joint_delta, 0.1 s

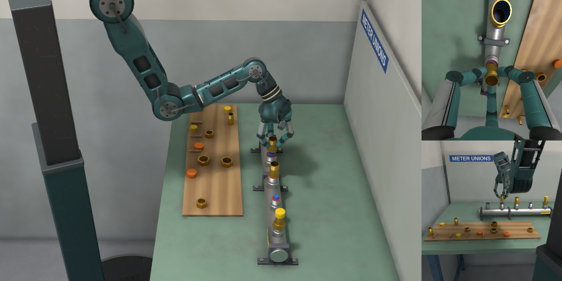R joints 11 15 100 -22 -81 -149, 498 -122 973, 0 0 -100, -70 71 0, 22, tips 0 -19 152, 17 10 152, -17 10 152. Torso joints 811. Base. Camera -158 -1288 1960, 29 75 -60, 93 -36 0

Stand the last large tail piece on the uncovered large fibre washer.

R502497492500510503485t500510496i488491494m511493494 B500500500
